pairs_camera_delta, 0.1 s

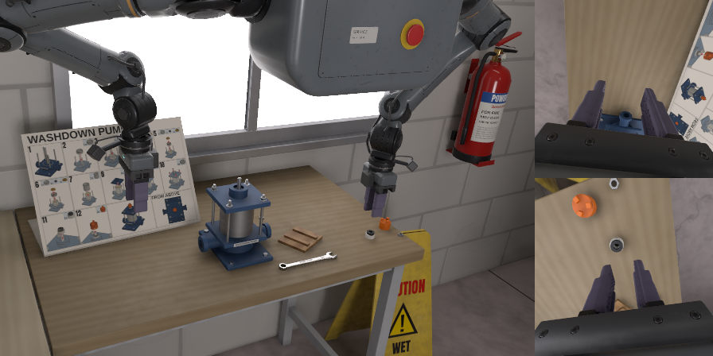R 289 85 1510, -8 90 42, 37 42 -83, 28. L -287 49 1213, -9 90 42, -48 -41 78, 50. Base. Camera 1570, 9 -90 -42

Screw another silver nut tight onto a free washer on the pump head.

R: position x=+43 y=+13 z=+23 rotation rx=+0.6 ry=-3.6 rz=-1.6 | L: position x=+0 y=+0 z=+0
